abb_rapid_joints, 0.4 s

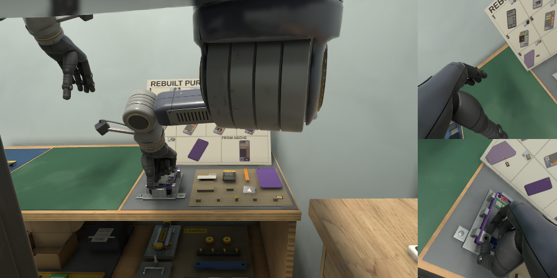R joints 15 75 -97 100 44 -85 91, 447 9 26, -12 1 -99, 99 -3 -12, 7, tips 17 32 106, 18 62 108, 6 45 63, -10 43 56, -22 42 51. L joints 52 99 -64 107 76 -91 53, 490 189 271, 0 0 -100, -100 0 0, 96, tips 15 12 123, 21 -106 124, 4 -106 125, -13 -107 122, -28 -104 102. Torso joints 580. Base. Camera -192 -174 362, 95 6 -31, 5 -100 -3
T_ROB_R: MoveAbsJ [15.1,75.3,-97.0,100.0,44.0,-85.2,90.6], vmax, fine, tool0;
T_ROB_R: g_MoveTo 6.7;
T_ROB_R: Set_thumb [17.4,31.6,106.3];
T_ROB_R: Set_index [17.8,62.0,108.1];
T_ROB_R: Set_middle [6.2,44.6,63.0];
T_ROB_R: Set_ring [-10.0,43.3,55.7];
T_ROB_R: Set_little [-21.7,41.5,51.0];
T_ROB_L: MoveAbsJ [52.3,98.8,-64.0,106.7,75.6,-90.8,53.3], vmax, fine, tool0;
T_ROB_L: g_MoveTo 96.0;
T_ROB_L: Set_thumb [15.1,12.0,123.1];
T_ROB_L: Set_index [21.1,-105.7,124.2];
T_ROB_L: Set_middle [4.0,-106.2,125.3];
T_ROB_L: Set_ring [-12.5,-106.9,121.6];
T_ROB_L: Set_little [-28.1,-104.4,102.2];
Set_torso [579.6];
Set_base [0.0,0.0,0.0];

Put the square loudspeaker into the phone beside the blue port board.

T_ROB_R: MoveAbsJ [15.1,75.4,-97.0,100.0,44.0,-85.2,90.5], vmax, fine, tool0;
T_ROB_R: g_MoveTo 4.6;
T_ROB_R: Set_thumb [18.2,31.6,106.3];
T_ROB_R: Set_index [17.8,61.0,108.1];
T_ROB_R: Set_middle [6.2,44.7,63.0];
T_ROB_R: Set_ring [-10.1,43.7,55.4];
T_ROB_R: Set_little [-21.0,40.7,51.8];
Set_base [0.0,-0.1,0.0];
